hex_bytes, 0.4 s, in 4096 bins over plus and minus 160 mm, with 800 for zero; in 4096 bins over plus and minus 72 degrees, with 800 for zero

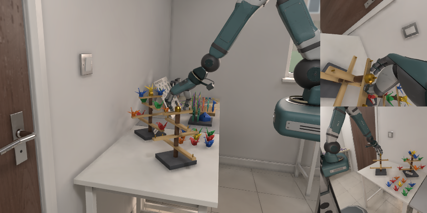R 85 249 1039, -2 94 35, -100 0 -5, 42, tips 15 18 124, 24 75 125, 6 75 125. Base. Camera 506, 1 23 97, 100 -3 0

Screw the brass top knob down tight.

800800800800800800AB97FE83E8008007D78008007B4801800800800
